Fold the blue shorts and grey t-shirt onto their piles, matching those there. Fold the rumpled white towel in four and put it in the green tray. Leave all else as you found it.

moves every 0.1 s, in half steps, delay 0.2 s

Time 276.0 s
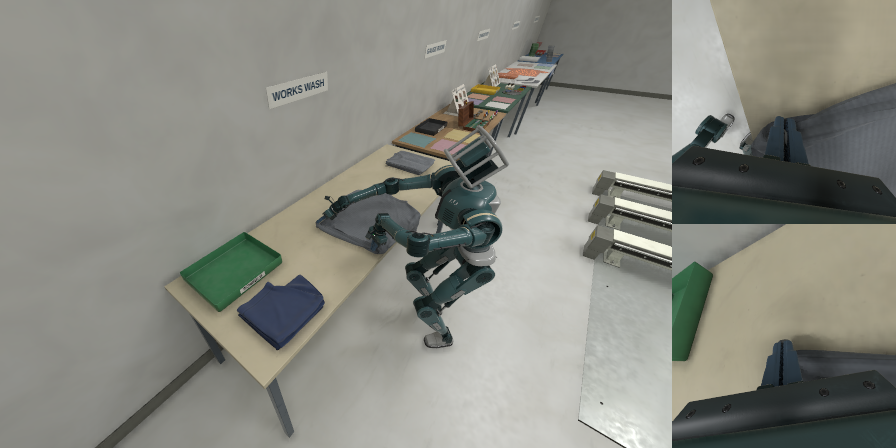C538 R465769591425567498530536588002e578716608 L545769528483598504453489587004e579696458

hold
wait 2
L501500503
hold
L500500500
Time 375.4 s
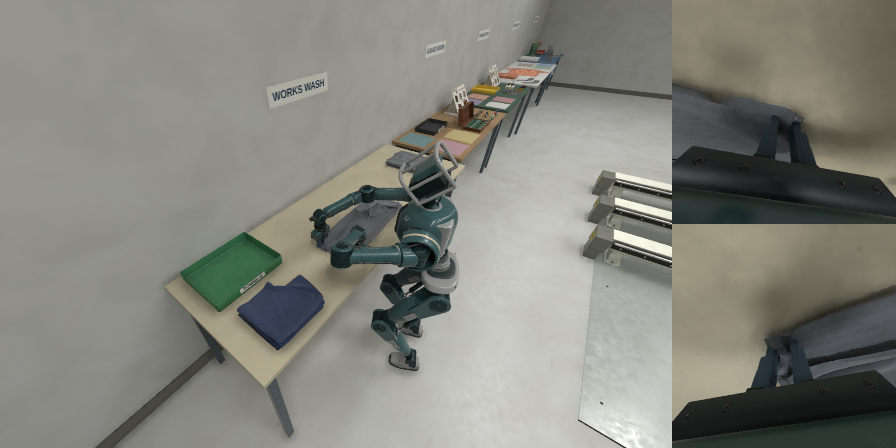C538 R472775545496600503562500578018e539711580 L511775519479596517438500422016e501695443

hold
hold
R498510499498500499495
R500510500498500499495
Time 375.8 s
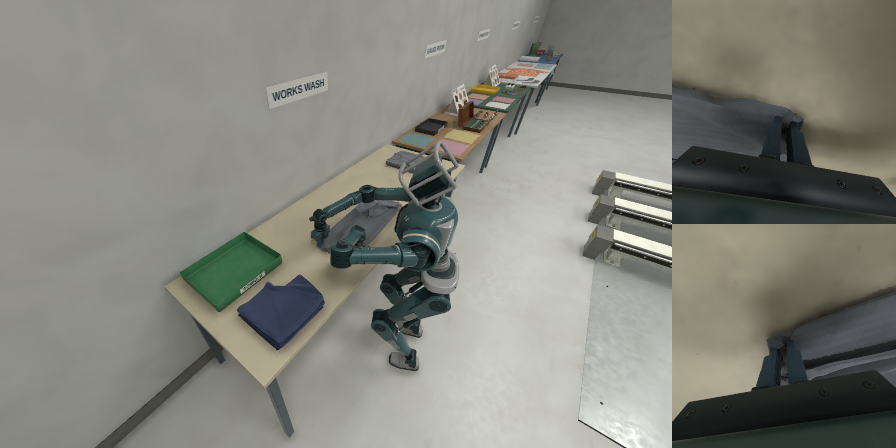C538 R472775545496600503562500578010e539711580 L511775519480596517438500422009e501695443

R501508498
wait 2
R500510500
hold
R501508498500500500490
hold
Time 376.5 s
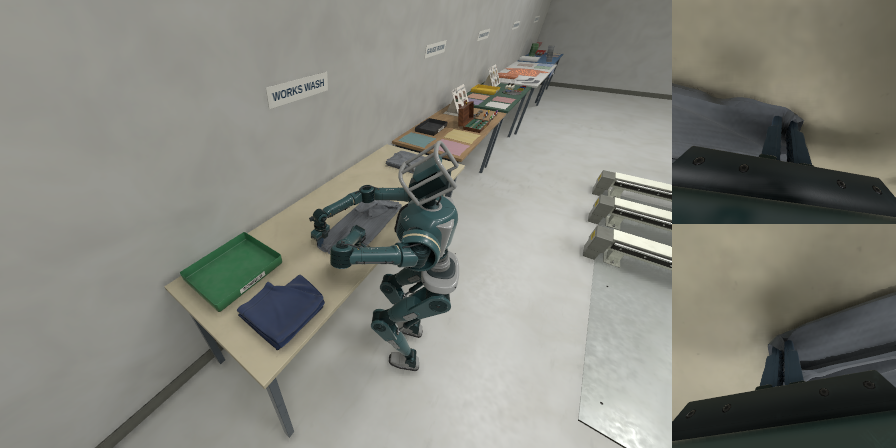C538 R472775545496600503562501578004e539712580 L511775519480596517438500422009e501695443

R500510500
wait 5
R500508500
hold
R500510500
hold
hold
hold
R500508500
hold
R500510500
hold
hold
hold
R500508500
L496510498
R500510500
L499508497
hold
hold
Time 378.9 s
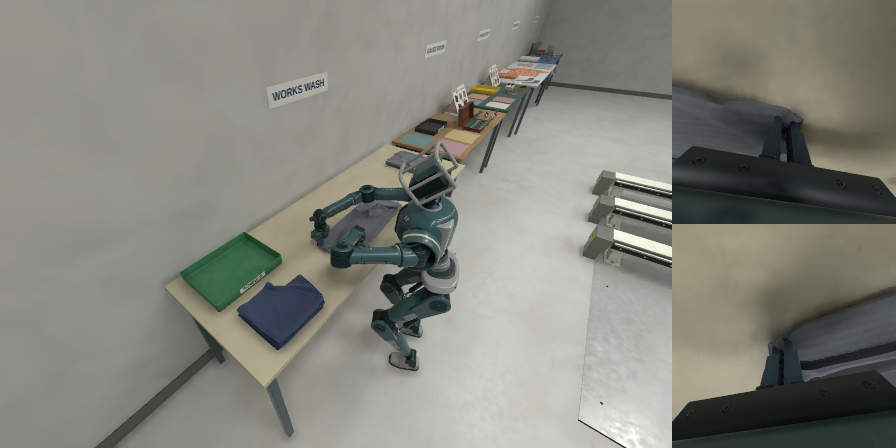C538 R472775545495600503562501578003e539711580 L511775519480596517438500422009e501695443

hold
R500508500
hold
R500510500
hold
hold
hold
hold
R500508500
hold
R500510500
hold
hold
hold
hold
R500508500
hold
R500510500
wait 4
R500508500
hold
R500510500
hold
hold
R504482509 L504482504
R509456518501500498500 L512456511
R511438526 L520440519498498499495
R516438526 L523440521
R516440530 L522442522
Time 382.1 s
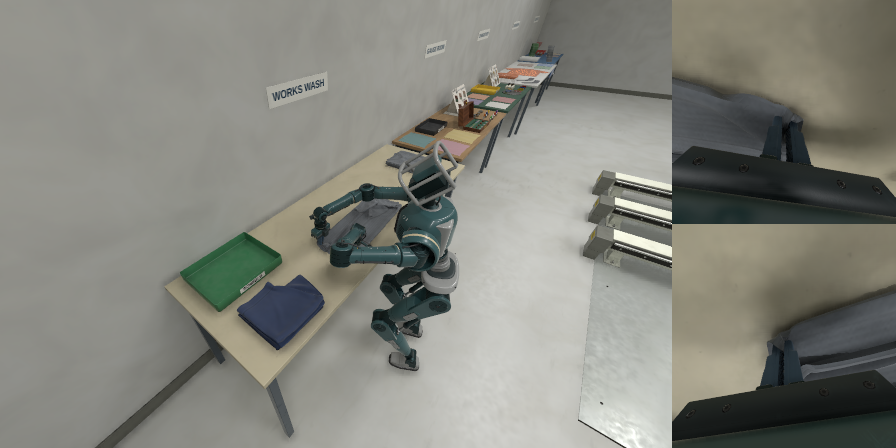C538 R473769547496600503562500578003e540707585 L513769520480597516438500422008e501691445

R517444533 L523444525e506462528
R519446534 L526446529
R522448536 L528448530
R525448539 L530450533
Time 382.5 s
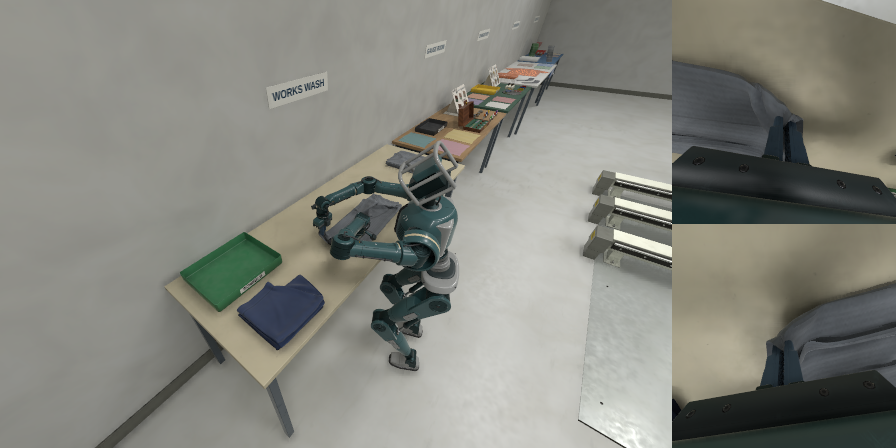C538 R477756554496600503562500579003e543701593 L518756525480597515438500421005e502683450

R526450542 L532450534
R527452545 L533452537
R527456548 L532454539
R530456551 L535456542
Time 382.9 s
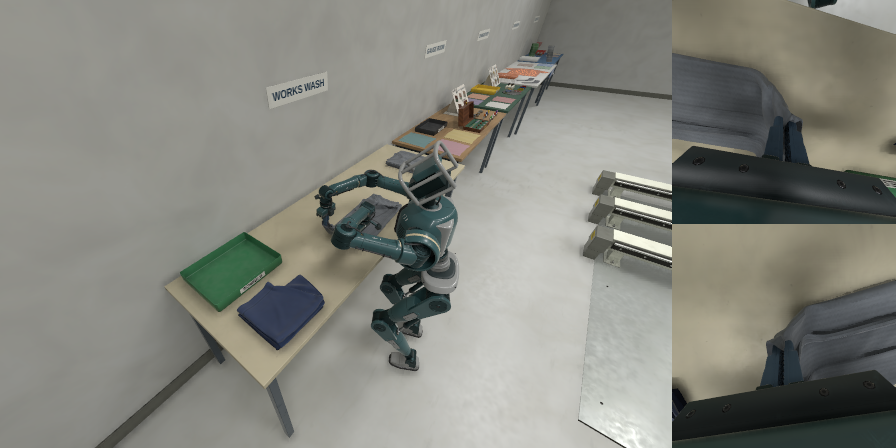C538 R482745562496600503562500578003e548696602 L524745532480597515438499421005e504678458

R531462549 L535462542
R520476531 L522476527
L509492509
hold
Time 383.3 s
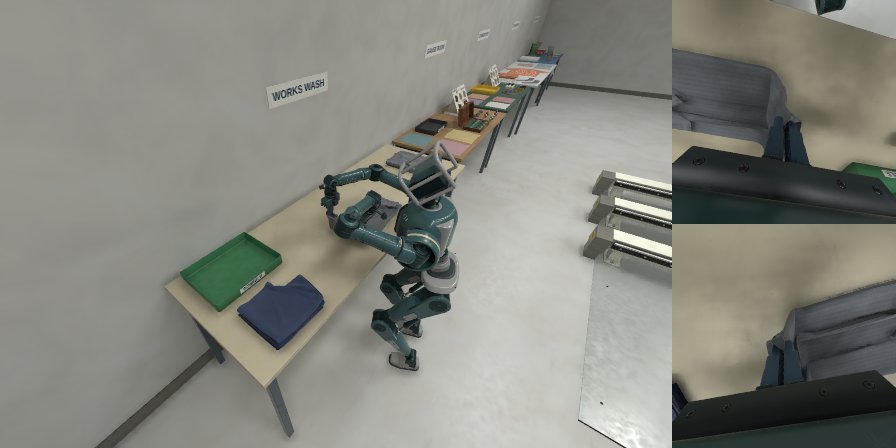C538 R488737572496600503562500578003e554693610 L531737541480597515438499421005e507673467

hold
R499500502
hold
hold
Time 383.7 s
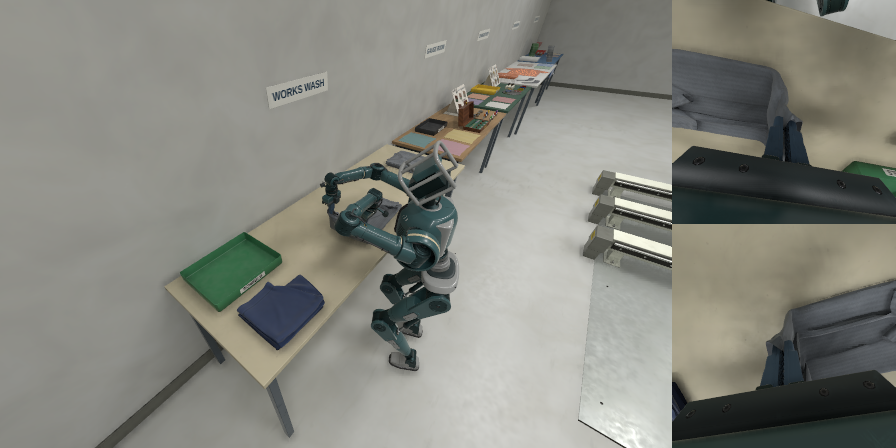C538 R488736572496600503562500579003e554693610 L532736541480597515438500421005e507673467

hold
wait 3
B499498500
B498494500
B496489500
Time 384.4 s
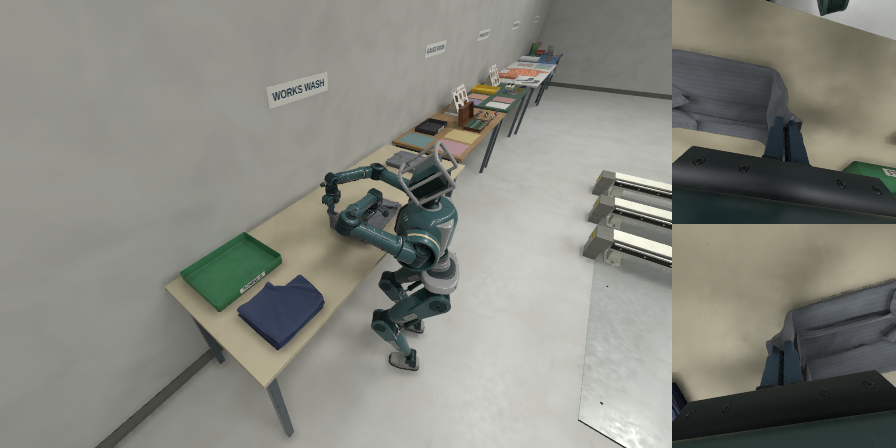C538 R488736573496600503562500579003e554693610 L532737541480597515438500421005e507673468

B495486500
B493482500
B492479500
B491475500
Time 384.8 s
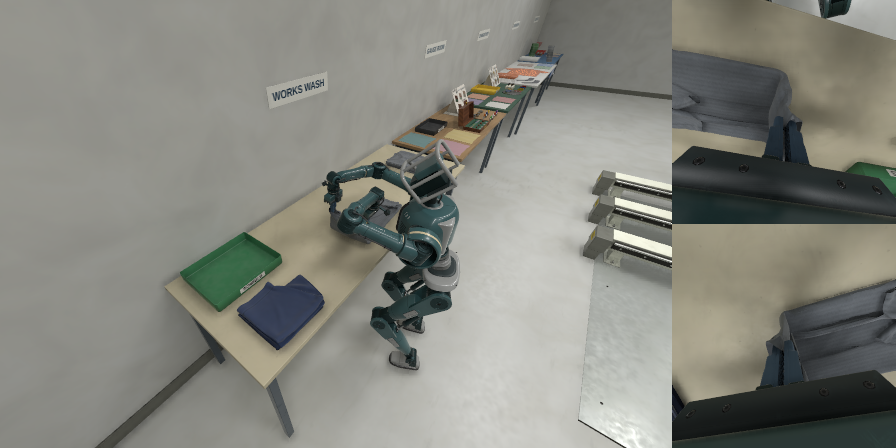C538 R491736577496600503562500579003e556693613 L535737545480597515438500421005e510673471

B490472500
B489470500
B488468500
B487465500
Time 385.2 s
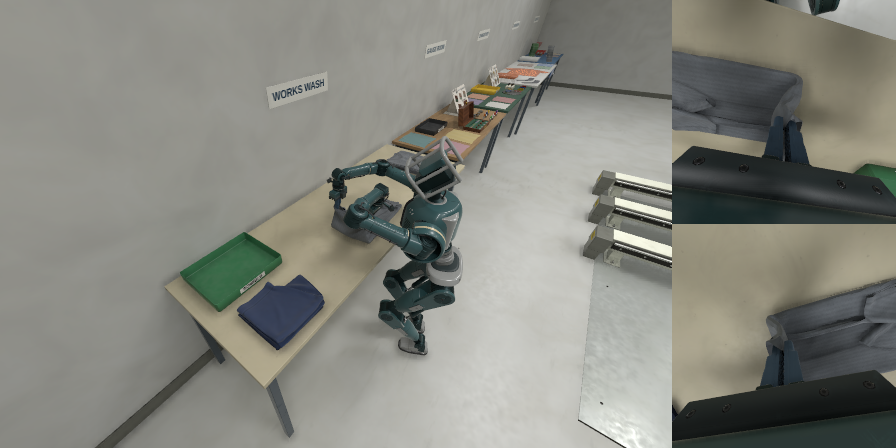C538 R499736586496600503562500579003e563693622 L542737554480597515438500421005e517673479

B487463501
B486462501
B486462500
B485461500
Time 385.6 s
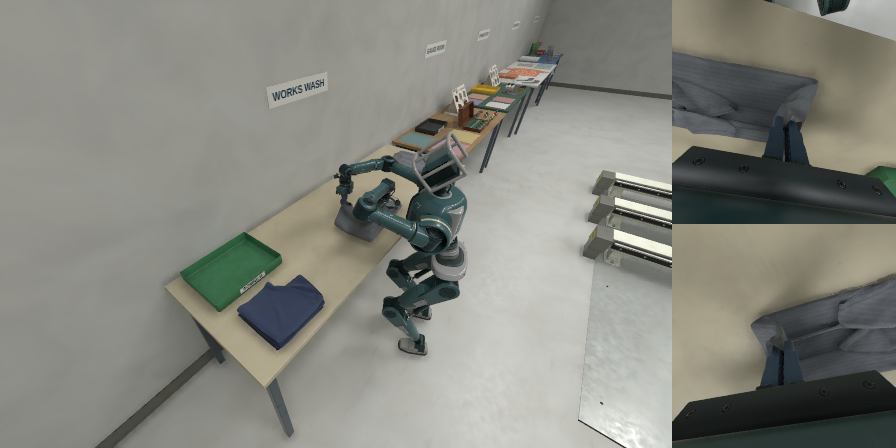C538 R510736600496600503562500579003e575693637 L553737568480597515438500421005e529673494

B485460500
B486461500
B486462500
B486463501
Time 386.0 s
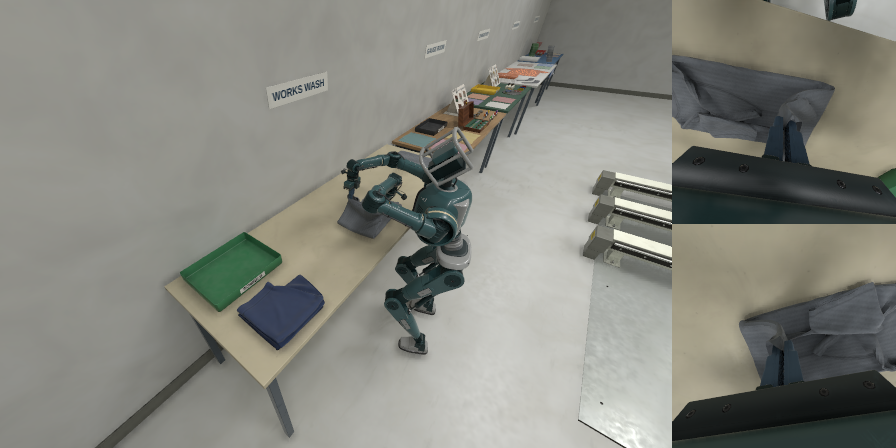C538 R520736612496600503562500579003e584693647 L563737580480597515438500421005e537673505

B487464501
B488466500
B488468500
B489471500
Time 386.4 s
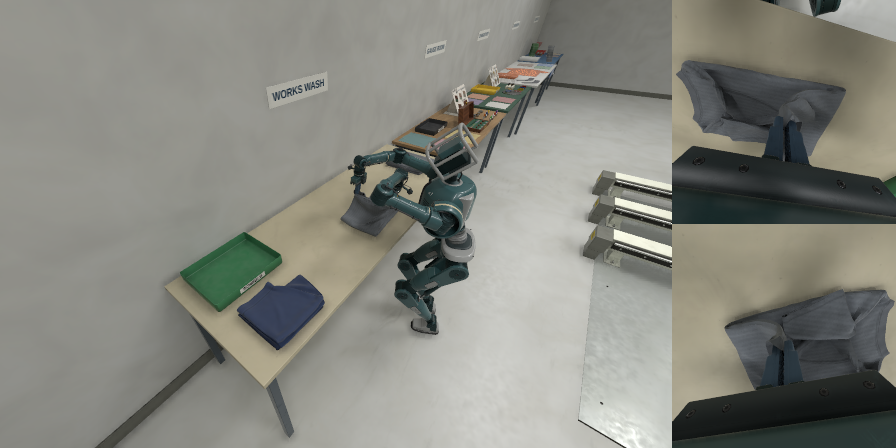C538 R530736625496600503562500579003e594693661 L573737593480597515439500421005e548673518

B490474500
B492478500
B493481500
B495484500
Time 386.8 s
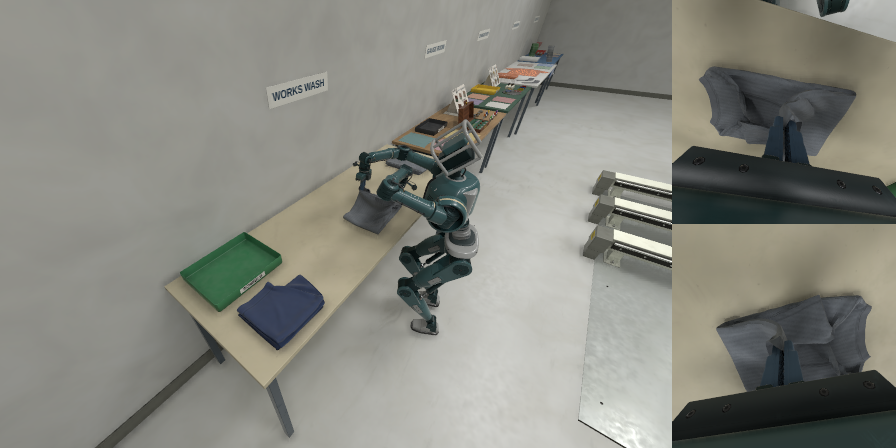C538 R539736636496600503562500579003e604693673 L582737604480597515439499421005e558673530

B496488500
B497492500
L498500499
hold
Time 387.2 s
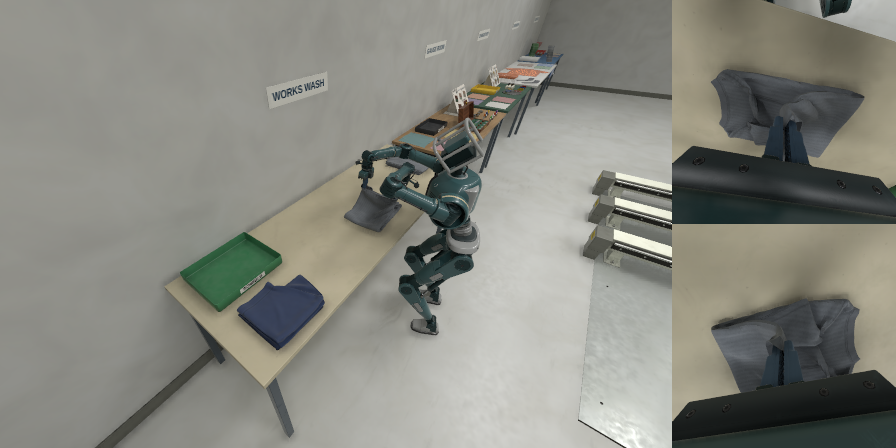C538 R542736640496600503562500579003e607693677 L585737608480597515439499421005e561673534

hold
hold
hold
hold
